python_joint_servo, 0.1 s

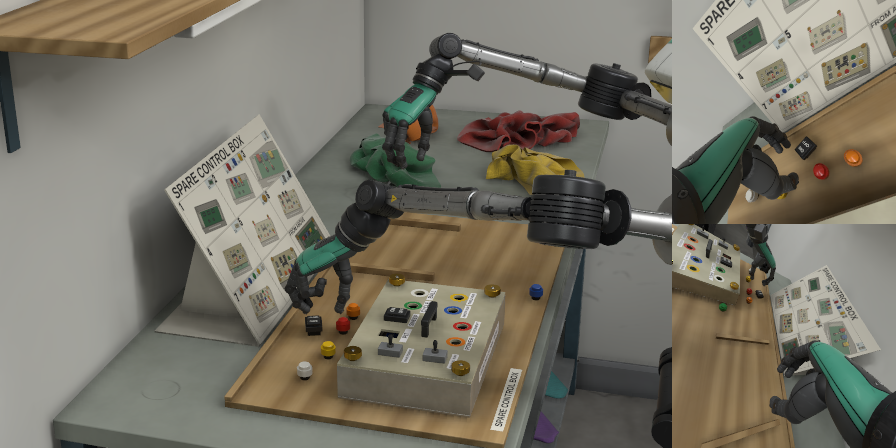R joints 109 39 -77 62 107 -76 -35, 662 -198 185, 0 -1 -100, 54 84 -1, 37, tips 15 21 124, 23 72 125, 6 73 125, -10 40 66, -21 39 60. L joints 126 39 -124 77 86 -49 48, 696 240 77, -2 -1 -100, -100 -8 2, 38, tips 15 -20 124, 24 -73 126, 6 -73 125, -10 -40 66, -21 -39 60. Torso joints 169. Base. Camera 162 1782 898, 29 -88 -38, -95 -31 -2
right.servo_j([1.895, 0.688, -1.347, 1.077, 1.860, -1.328, -0.603])
right.gripper.move(0.037)
right.move_thumb(0.015, 0.021, 0.124)
right.move_index(0.023, 0.072, 0.125)
right.move_middle(0.006, 0.073, 0.125)
right.move_ring(-0.010, 0.040, 0.066)
right.move_little(-0.021, 0.039, 0.060)
left.servo_j([2.201, 0.683, -2.160, 1.350, 1.499, -0.855, 0.831])
left.gripper.move(0.038)
left.move_thumb(0.015, -0.020, 0.124)
left.move_index(0.024, -0.073, 0.126)
left.move_middle(0.006, -0.073, 0.125)
left.move_ring(-0.010, -0.040, 0.066)
left.move_little(-0.021, -0.039, 0.060)
torso.move(0.169)
base.move(0.000, 0.000, 0.000)

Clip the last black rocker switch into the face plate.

right.servo_j([1.898, 0.690, -1.346, 1.081, 1.860, -1.330, -0.599])
right.move_index(0.023, 0.073, 0.125)
right.move_little(-0.021, 0.039, 0.059)
left.servo_j([2.162, 0.536, -2.184, 1.235, 1.436, -0.934, 1.107])
left.gripper.move(0.037)
torso.move(0.168)
